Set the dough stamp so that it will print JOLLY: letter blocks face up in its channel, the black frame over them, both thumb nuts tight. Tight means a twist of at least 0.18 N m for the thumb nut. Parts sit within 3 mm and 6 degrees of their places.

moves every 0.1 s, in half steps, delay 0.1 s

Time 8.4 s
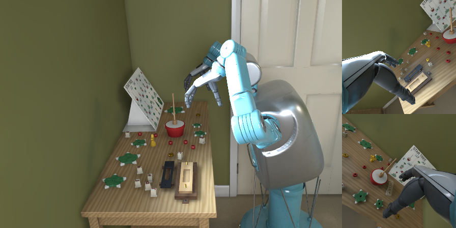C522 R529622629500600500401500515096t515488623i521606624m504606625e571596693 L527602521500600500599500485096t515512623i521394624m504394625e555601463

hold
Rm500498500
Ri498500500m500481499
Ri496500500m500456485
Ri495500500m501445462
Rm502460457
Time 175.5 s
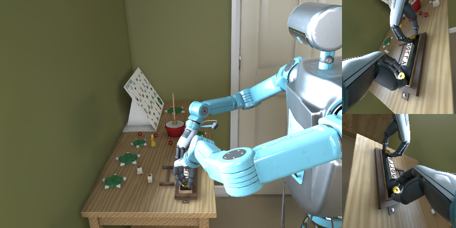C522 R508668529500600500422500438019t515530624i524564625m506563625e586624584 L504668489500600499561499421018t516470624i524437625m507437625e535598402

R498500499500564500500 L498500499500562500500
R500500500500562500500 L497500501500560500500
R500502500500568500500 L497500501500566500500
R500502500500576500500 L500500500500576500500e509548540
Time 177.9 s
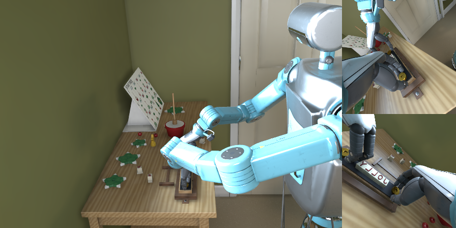C522 R507668529500600500400500507028t514525625i524568625m506568625e586634575 L504667489500600499492499400028t516475625i524432625m507432625e535601407

R500498500500436500500 L502498501501434498500i500499500e498476481
R500500500500438500500 L502500501501436498500e505510485
R500500500498432499500 L500500500500432500500
R499498502498426499500 L498500499500426500500
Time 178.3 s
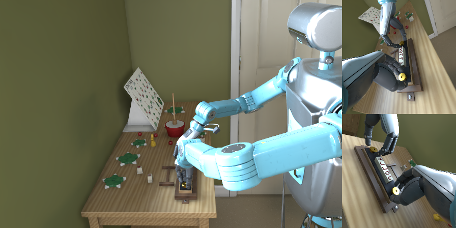C522 R508667529500600501409500458029t515525624i524569625m506569625e587626583 L504667489501600499541499409029t516475625i524432625m506431625e534597401

R499500502498420499500 L499498502502418501500
R500500500498408499500 L499500502501408503500
R500500500500398500500 L497500501499398502500
R498500499500394500500 L497502501500392500500
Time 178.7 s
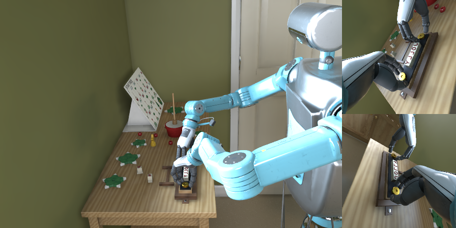C522 R508667529501600500450500414029t515525624i524569625m506569625e581621583 L504667489501600500586500449029t516475625i524432625m506431625e536604405

R498504499500394500500 L499504502500392500500e514528591
R501506498500394500500m501500500 L500504500497394501500
R504506497501402498500m501502501 L501504498497404501500
R504506497502440496500 L503504499498442499500
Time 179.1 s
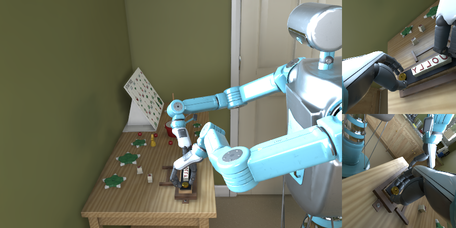C522 R507667529500600499534499406027t515525624i524569625m506566624e561615567 L504667489500600501594500534029t516475625i524432625m506431625e540612427

Rm501504501 L503502499498480499500
R503504499504496500500m500504501
R502504501m500504501
Rt500504500i500497500m500498501 Lt500495500i500503500m500502501
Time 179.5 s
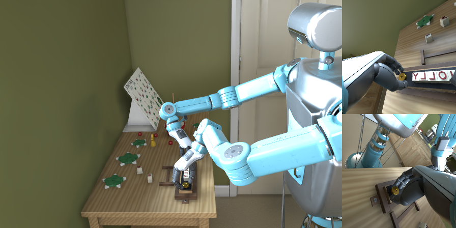C522 R507668529501600499550499414028t515525624i524569625m507568625e559614564 L504668489500600501587500550029t516475625i524432625m506431625e541612430

Rt500505500i500495500m500496500 Lt500494500i500505500m500504501
R500504500502502501500t500505500m500495500 Lt499494500i500505500m500504500
R500504500t500502500i499495500m499494500 Lt499500500i499505500m500506500
R500504500i499499500m499499500 Li499501500m500505500
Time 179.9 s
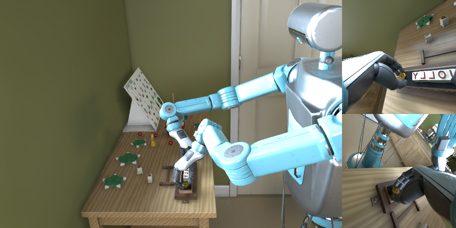C522 R507668529500600500550500414022t515528625i524565625m507565625e559614564 L504668489500600500587500549022t516472625i524435626m506434626e541612430

Rt501515495i499494498m499494497 L498502499t500496499i499501500m500500499
Rt503528489i498488495m499489494 Lt501481495i499507498m500505497
Rt504534485i498484494m499485493 Lt503470489i498513496m500510495
Rm499485493 Lt502473490
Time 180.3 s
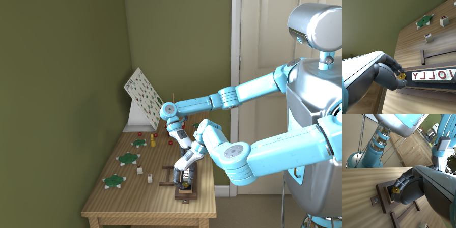C522 R507668529500600500550500413017t515531624i524563625m506564625e559614564 L504668489500600500587500549018t515470625i524437626m506436625e541612430

Rm499484493 Lt502473489i498513495m500512495
R500502500500510500500 L499500497500508500500t502470488i498514495m499514494
R501502498500540500500 L499500497500540500500t503467486i498516494m499515493e487490463
R501502498503570499500 L498500499500570500500t503466485i497516494m499516493
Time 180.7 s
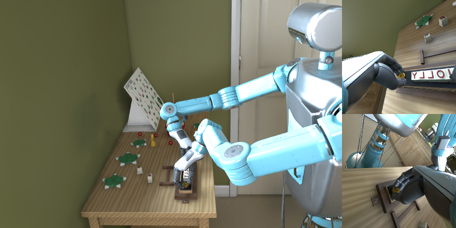C522 R507668529500600500548499412016t515532624i525563625m505563625e560614565 L504668489500600500588500547017t516469624i524438625m506436625e541612430

R501504498501584498500 L499500497500584500500
R500504500500588500500 L497500496500586500500e483478421
R500504500500588500500 L497500496500588500500
R501502498500580500500 L497500496500580500500
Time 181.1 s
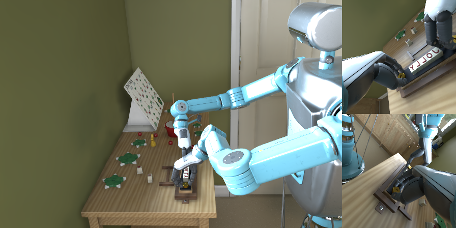C522 R508668529501600500493500400016t515532624i525563625m505563625e572619576 L504668489500600500600500492016t517468624i524439625m505437625e537609415

R499502497499550502500 L496500498502548501500t500467485
Ri496484494m501485493
hold
Lt498467485m500514494
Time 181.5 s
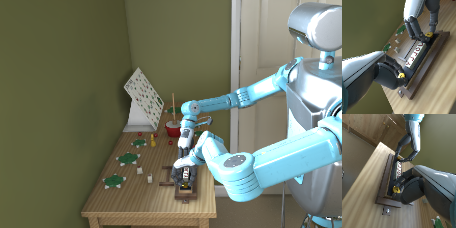C522 R508668529500600500457500410016t513532623i525562625m505563625e580621582 L504668489500600500590500456015t519468624i524438625m505438625e537606406

R498502499500504500500 L498500499500506500500
R500502500500520500500 L498500499500522500500e495486488
R500502500500536500500 L498500499500536500500t497467485
R498502499500544500500t507531486 L498500499500542500500
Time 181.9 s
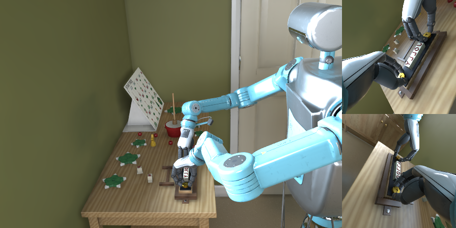C522 R508668529500600500448500414016t513532623i525563625m506563625e582622583 L504668489500600500585500447015t519468624i524438625m505437625e536604404

R498502499500542500500 L498500499500540500500
R498502499500526500500e510498507 L496500500500524500500
Lt497468485m500515493
Rt509531486 L497500501500502500500
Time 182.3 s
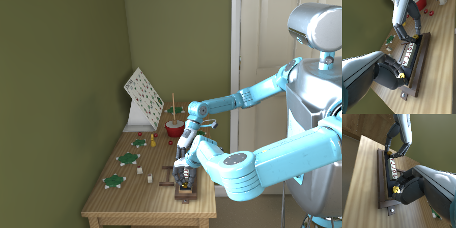C522 R508668529500600500430500429016t512532623i525562625m506563625e584622585 L504668489500600500571500430015t518468624i523438625m505437625e536602402

hold
R498502499500504500500 L498500499500504500500t496467485
R498502499500516500500 L498500499500516500500
R500502500500526500500 L498500499500528500500
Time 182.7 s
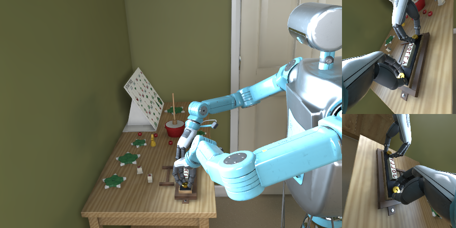C522 R508668529500600500429500429016t513532624i525562625m506563625e584622585 L504668489500600500570500429015t518468624i523438625m505437625e536602402

R500502500500532500500 L497500501500532500500
R497502501500530500500 L497500501500530500500
R497502501500518500500 L497500501500518500500e497486501
R497502501500508500500 Lt497468485
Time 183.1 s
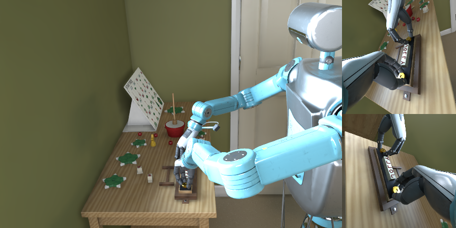C522 R508668529500600499416500446016t513532624i525562625m506563625e586623584 L504668489500600500553500415016t516468624i524437625m505437625e535599401

Rt510532486i496483494
hold
R498502499500504500500 L499500502500504500500
R498502499500512500500 L499500502500512500500
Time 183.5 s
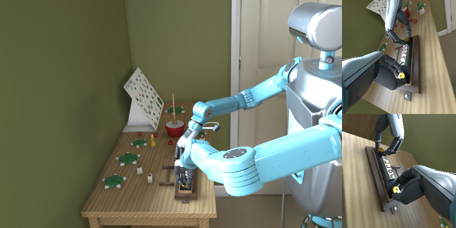C522 R508668529500600499415500448016t514532624i526562625m506563625e586624584 L504668489500600500552500415016t515468624i524437625m505437625e535598401

R497502501500520500500 L499500502500520500500
R499502502500524500500 L499500502500524500500
R498502504502522501500 L498500504500524500500
R498502504500514500500
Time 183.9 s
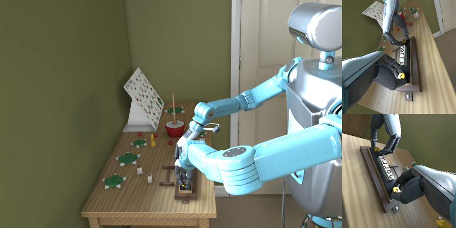C522 R508668529500600499408500460016t517532624i525561625m506563625e587626583 L504668489500600500540500408016t515468624i524437625m505437625e534597402

hold
Rt505532486 L499500502
L499500502500502500500
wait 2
R498502504502510501500 L499500502500510500500
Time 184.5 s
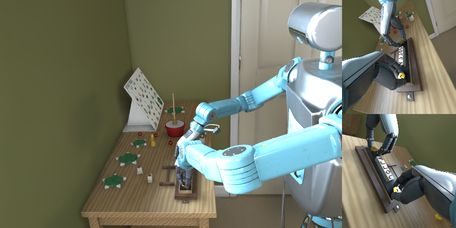C522 R508668529500600499407499463016t516532624i525561625m506564625e587626583 L504668489500600500536500407016t515468624i524437625m505438625e534597402

R498502504502518501500 L499500502500518500500
R499502502501520498500 L500500500500522500500
R498502504501520498500 L500500500500520500500
R498502504500514500500 L500500500501512498500
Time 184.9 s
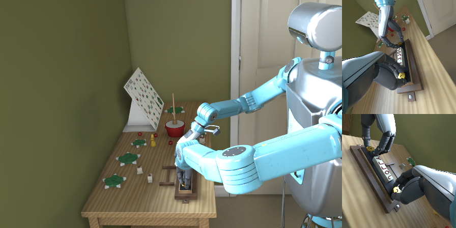C522 R508668529500600499404500472016t515532624i525561625m506564625e587627582 L504668489500600500527500404016t515468624i524437625m505438625e535598402

hold
R499502502 L500500500500502500500
hold
R499502502500502500500 Lt498476490i498514495m501510495
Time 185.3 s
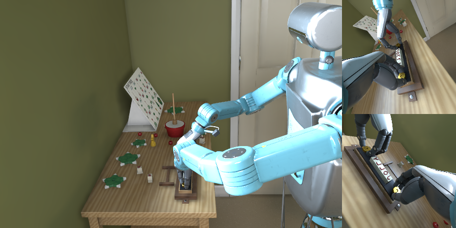C522 R508668529500600499402499478016t514532624i525561625m507564625e588628581 L504668489500600501522501402016t515468624i524437626m505438625e535599402

R499502502500512500500 L500500500500496500500t499492498i500505499m500504499
R499502502501524498500 L500500500500490500500t500501500i500499500m500499500e496486500
R499502502501530498500 L502500501500488500500t500501500e496486500
R499502502500528500500 L502500501500488500500t500501500i499498500m500498500
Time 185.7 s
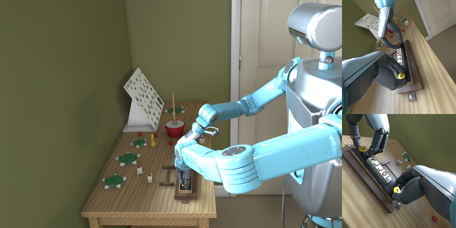C522 R508668529500600499400500492016t512532624i525561625m507564625e587630579 L504668489500600501528501404020t515470624i524435626m505436625e534597402

R499502502502518501500t511532486i496485494 Lt500502500i500498500m500498500
Lt500506500i500495500m500495500
Lt500505500m501494500
Lt500503500i500498500m501497500
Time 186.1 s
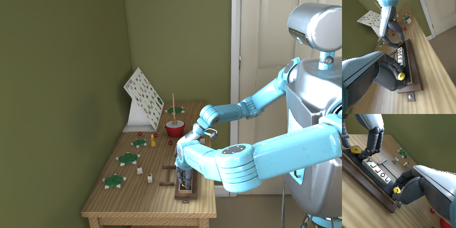C522 R508668529500600500400500499016t512532624i525561625m507564625e587632577 L504668489500600501531501405027t515474624i524431626m505432625e534597402

R498502504500502500500 Lm501500500
R498502504500508500500 Li500501500
R498502504500514500500t512532485
R499502502500518500500
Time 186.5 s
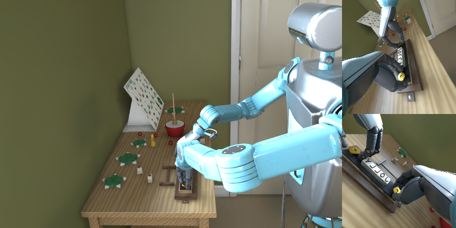C522 R508668529499600500400499502016t513532624i525561625m507564625e587632577 L504668489500600501531501405030t515476624i524431626m506431625e534597402

R499502502500518500500
hold
hold
R499502502501508498500
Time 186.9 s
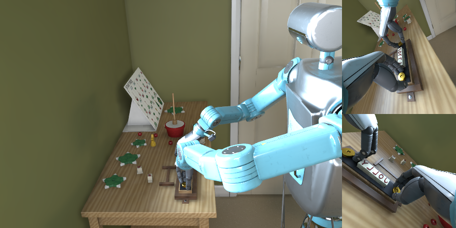C522 R508668529499600499401499511016t513532624i525561625m507564625e586634575 L504668489500600501531501405030t515476624i524431626m506431625e534597402

R499502502501516498500
R499502502500518500500
R501502503500516500500t513533485m499483492
R501500503500512500500
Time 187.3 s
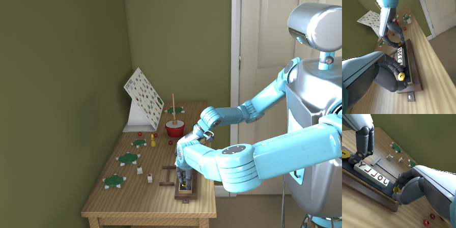C522 R508668529499600499402500520016t513532624i525561625m507564625e586635573 L504668489500600501531501405030t515476624i524431626m506431625e534597402

hold
hold
Rt510525490i497487495m498487494 L500500500498498499500
R499500502t503509498i499496499m499495499
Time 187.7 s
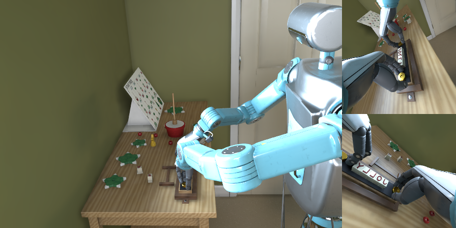C522 R508668529499600500403500524017t514531624i525561625m508564625e585635572 L504668489500600500531500405030t515476624i524431626m506431625e534596402

Rt500499500i500501500m500501500
Rt500499500i500501500
Rt500499500i500502500m501502500
Rt501499500i500502500m500502500
Rt501494500i499505500m500505500
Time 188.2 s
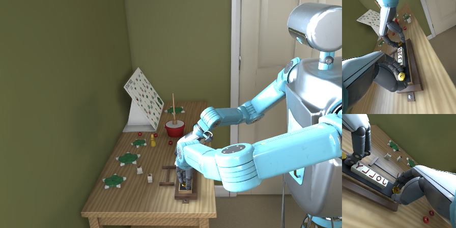C522 R508668529500600500403500524022t513529624i525564625m508566625e585635572 L504668489501600500532500405030t515476624i524431626m506431625e534596402

Ri499506500m499503500 L500498500
R501496498t501496500i499504500m499501500 L500496500
R501490498t501500500i499501500 L500492500
R499482497 L500484500
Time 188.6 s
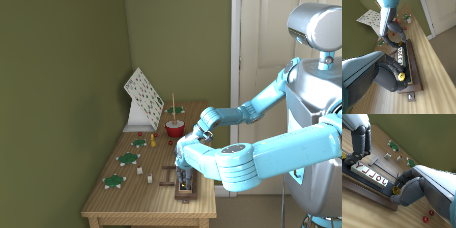C522 R508668529500600500403500524032t514523624i524570625m507570625e585635572 L504668489501600500532500405030t515476624i524431626m506431625e534596402

R500476500501498498500 L500474500
R502468501 L500466500
R504462502500496500500 L503462499499496502500
R509458504500490500500e493480519 L510460494497490501500
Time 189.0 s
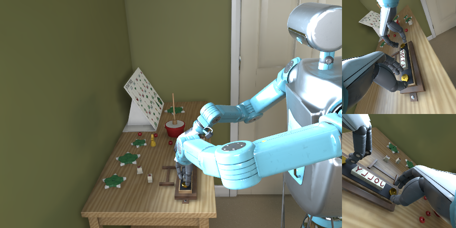C522 R508663529500600500403500523030t515524624i524569625m507569625e583634572 L504662489500600500532500405030t515476624i524431626m506431625e534593401

R516456508501484498500e498474528 L514456489500484500500
R523452511501478498500 L521454484500478500500
R530450512500472500500 L527450482500472500500
R532450516500470500500 L528450478500470500500
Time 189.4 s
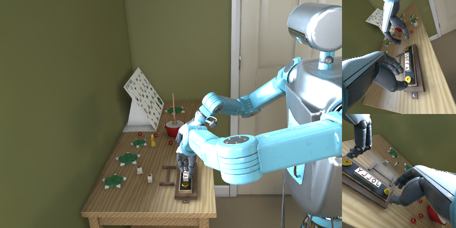C522 R512652531500600500400500509030t515524624i524569625m507569625e584627580 L508652486500600499545500411030t515476624i524431626m506431625e534586395

R532452516498470499500 L528450478501470498500e504468478
R529456514498472499500 L527456482499472497500
R523462511500476500500 L523464485498476499500
R518474509501482498500 L516474490500482500500
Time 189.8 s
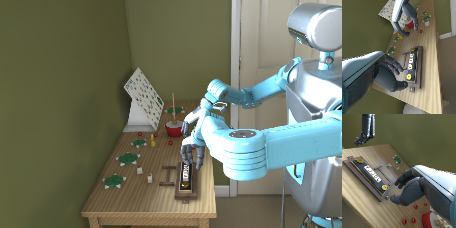C522 R519641534500600500401500488030t515524624i524569625m507569625e588621588 L514641482500600500563500422030t515476624i524431626m506431625e535580391

R511484505501490498500 L510482494500488500500
R504492502500496500500 L504492495
hold
hold
